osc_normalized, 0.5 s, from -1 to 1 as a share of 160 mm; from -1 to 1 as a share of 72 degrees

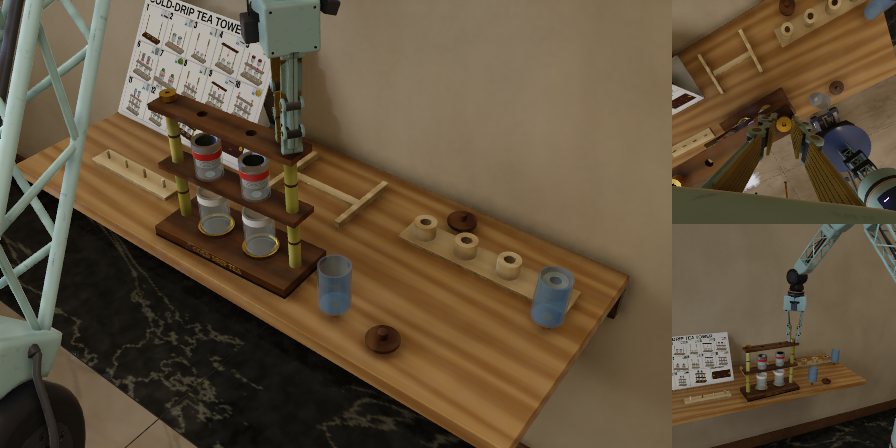R 766 86 305, 0 0 -100, -76 -64 0, 27. Base. Camera -164 -387 957, 72 30 -63, 39 -92 0

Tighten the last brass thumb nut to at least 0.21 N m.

[-0.003, -0.001, 0.000, 0.000, 0.000, -0.614, 0.79, 0.000, 0.000, 0.000]
